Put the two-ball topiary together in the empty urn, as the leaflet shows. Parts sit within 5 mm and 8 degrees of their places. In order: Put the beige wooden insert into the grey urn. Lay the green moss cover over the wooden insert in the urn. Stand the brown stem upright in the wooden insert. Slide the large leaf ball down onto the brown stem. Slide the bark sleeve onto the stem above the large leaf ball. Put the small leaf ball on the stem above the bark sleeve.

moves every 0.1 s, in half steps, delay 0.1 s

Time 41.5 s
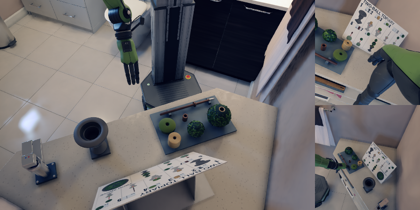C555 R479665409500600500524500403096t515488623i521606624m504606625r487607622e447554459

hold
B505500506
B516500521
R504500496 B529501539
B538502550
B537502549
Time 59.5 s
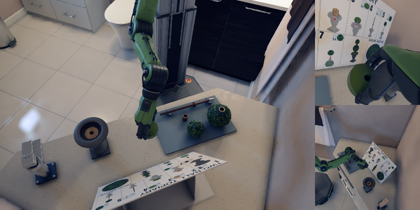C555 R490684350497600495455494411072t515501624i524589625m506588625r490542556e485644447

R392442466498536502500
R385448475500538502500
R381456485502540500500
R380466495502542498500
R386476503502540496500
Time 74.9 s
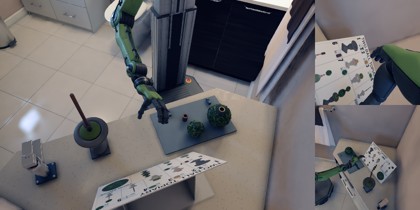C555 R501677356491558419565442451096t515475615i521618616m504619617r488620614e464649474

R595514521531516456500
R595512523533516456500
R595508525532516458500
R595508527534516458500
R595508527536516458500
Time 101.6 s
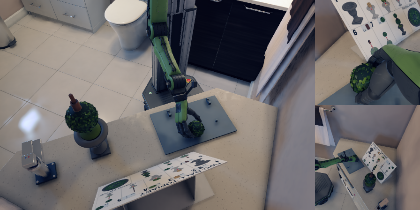C555 R547712367565567464451500413074t515502624i521590625m504591626r487588622e504663473

Rt501510501i500497501m500497500
Rt501515500i500495500m500495499
R500498500t501514500i500493500
R500490500
R500478500i500492500m501494500r500499500
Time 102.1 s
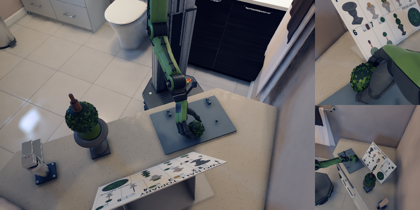C555 R547712367565567464451500413072t516504625i521590625m504592625r487586622e504663473

R496460500
R490444495500502500500
R475430487500506500500
R459422478502510500500
R442416469502516500500
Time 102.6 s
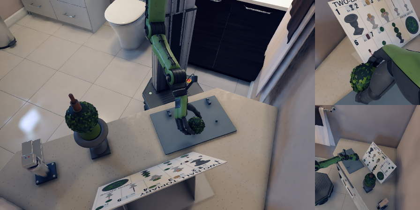C555 R544701365564567462449500414072t516504624i521589625m504591625r487585622e500663474

R430414464502520498500
R422412461500522500500
R420412463500522500500
R420412463500524500500
R420412465502526500500
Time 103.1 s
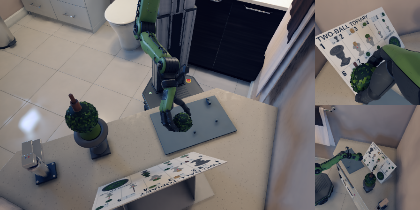C555 R524676355555567451433501426072t516504624i521589625m504591625r487585622e485656465

R418414469502528502500
R414414471502530502500
R411414475500532502500
R411414479500532502500
R411416483500532502500
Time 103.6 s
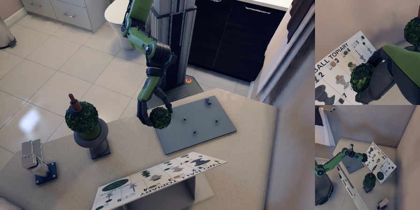C555 R501654347539568438415501447072t516504624i521589625m504591625r487585622e474645454

R411416487500534502500
R408416493498534502500
R406418499498536502500
R404420504500536500500
R403422506500536500500
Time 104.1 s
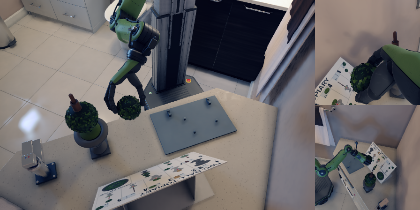C555 R479634345520568430404500472072t516504624i521589625m504591625r487585622e467635447

R403426508500534500500
R403430510500534500500
R407440513498530500500
R415452513498526500500
R427468512498522500500
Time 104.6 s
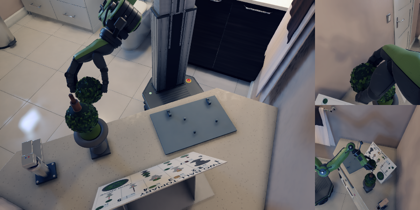C555 R453616346498568427400500503072t516504624i521589625m504591625r487585622e460621442

R439480509498518500500
R460496506498512500500
R478510505500508500500
hold
hold
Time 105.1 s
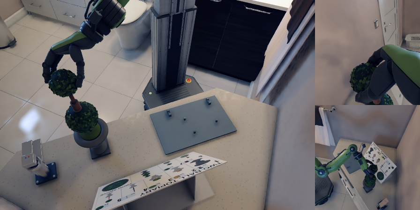C555 R439612348487567427402500518072t516504624i521589625m504591625r487585622e455616442

hold
hold
hold
R502510502
R502518502
R502524502t502513500i499493500m500495500
